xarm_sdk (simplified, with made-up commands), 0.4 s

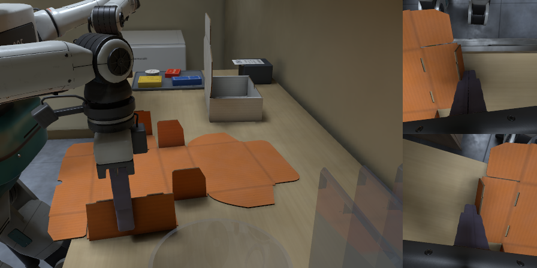R 398 -302 38, 3 -1 -100, -19 98 -1, 0. L 318 99 38, 2 -1 -100, -20 98 -1, 0. Base. Camera 503 -768 401, 3 91 -41, 100 -3 0
right.set_servo_cartesian([398.2, -301.8, 38.5, -179.2, 1.6, -169.1])
right.set_gripper_position(0)
left.set_servo_cartesian([318.5, 99.4, 38.1, -179.4, 0.8, -168.2])
left.set_gripper_position(0)
base.move(0.0, 0.0, 0.0)

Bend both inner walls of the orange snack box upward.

right.set_servo_cartesian([399.0, -302.9, 36.3, -190.5, 0.1, -168.7])
left.set_servo_cartesian([320.0, 95.3, 36.7, -169.5, 0.3, -168.8])
left.set_gripper_position(33)
base.move(0.1, 0.0, 0.0)
